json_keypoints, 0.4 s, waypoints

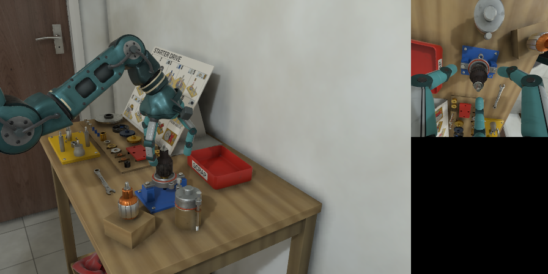R 565 30 126, 0 0 -100, -91 42 0, 86, tips 0 -57 153, 41 24 153, -43 25 153. Base. Camera 187 -659 494, 54 75 -39, 81 -58 2
{"arm": {"points": [565.1, 30.4, 245.5, 612.9, 8.1, 125.4, 516.7, 52.1, 125.6], "thumb": [0.0, -56.6, 152.9], "index": [41.1, 23.8, 152.7], "middle": [-42.8, 24.7, 152.8]}, "base": [0.0, 0.0, 0.000]}

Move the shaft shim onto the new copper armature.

{"arm": {"points": [565.0, 30.5, 245.6, 597.5, 15.1, 125.6, 532.3, 45.1, 125.6], "thumb": [0.0, -40.5, 147.6], "index": [23.7, 13.5, 136.6], "middle": [-25.4, 14.7, 136.6]}}
